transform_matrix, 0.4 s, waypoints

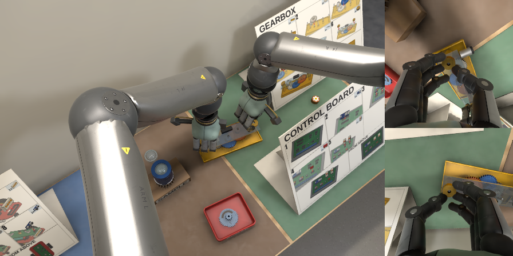R 596 -86 68, 0 1 -100, -37 93 1, 8, tips 0 -12 143, 23 16 146, 0 14 146, -23 5 143. L 561 67 68, -1 0 -100, 92 -40 0, 12, tips 0 14 144, 23 -14 146, 0 -15 146, -23 -4 143. Base. Camera 157 172 961, 45 -7 -89, -25 -97 -5
right matrix: -0.928 -0.374 0.001 0.596 -0.374 0.927 0.011 -0.086 -0.005 0.010 -1.000 0.068; gripper: 0.008; thumb: 0.000 -0.012 0.143; index: 0.023 0.016 0.146; middle: 0.000 0.014 0.146; ring: -0.023 0.005 0.143
left matrix: 0.401 0.916 -0.006 0.561 0.916 -0.401 -0.001 0.067 -0.003 -0.005 -1.000 0.068; gripper: 0.012; thumb: 0.000 0.014 0.144; index: 0.023 -0.014 0.146; middle: 0.000 -0.015 0.146; ring: -0.023 -0.004 0.143
base: 0.000 0.000 0.000

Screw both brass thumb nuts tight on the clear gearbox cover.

right matrix: -0.973 -0.230 0.000 0.597 -0.230 0.973 0.004 -0.088 -0.001 0.004 -1.000 0.068; gripper: 0.000; thumb: 0.000 0.009 0.132; index: 0.023 -0.003 0.139; middle: 0.000 -0.002 0.139; ring: -0.023 0.001 0.141
left matrix: 0.527 0.850 -0.002 0.559 0.850 -0.527 -0.003 0.069 -0.004 0.000 -1.000 0.066; gripper: 0.000; thumb: 0.000 -0.011 0.130; index: 0.023 0.004 0.138; middle: 0.000 0.001 0.139; ring: -0.023 0.000 0.140
